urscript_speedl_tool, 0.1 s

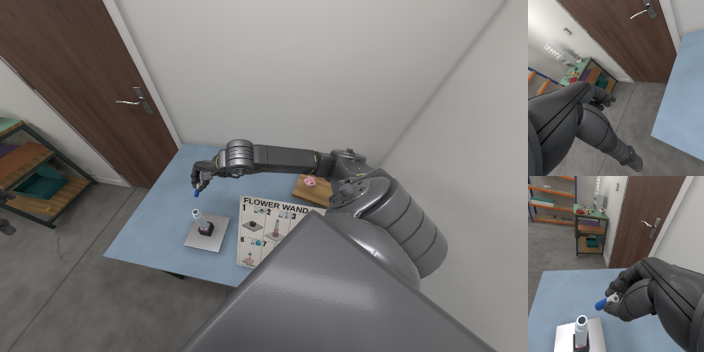R -200 443 312, -40 88 -27, -68 -9 73, 6, tips 12 29 104, 20 46 105, 4 48 105, -9 36 47, -18 36 43. L -505 317 159, 0 100 0, 70 0 -71, 81, tips 13 10 103, 18 -89 104, 3 -90 105, -11 -90 102, -24 -88 86. Base. Head -44 51. Camera 742, 0 78 62, 100 0 0

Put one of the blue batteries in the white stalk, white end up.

speedl(in_tool([0.053, 0.017, 0.078, 0.22, -0.64, -0.87]), a=5) # right
rq_move(255) # right
set_thumb([0.000, 0.000, 0.000]) # right
set_index([0.000, 0.000, 0.000]) # right
set_middle([0.000, 0.000, 0.000]) # right
set_ring([0.000, 0.000, 0.000]) # right
set_little([0.000, 0.000, 0.000]) # right
speedl(in_tool([0.000, 0.000, 0.000, 0.00, 0.00, 0.00]), a=5) # left
rq_move(0) # left
set_thumb([0.000, 0.000, 0.000]) # left
set_index([0.000, 0.000, 0.000]) # left
set_middle([0.000, 0.000, 0.000]) # left
set_ring([0.000, 0.000, 0.000]) # left
set_little([0.000, 0.000, 0.000]) # left
set_base([0.000, 0.000, 0.00])
set_head([0.00, 0.00])
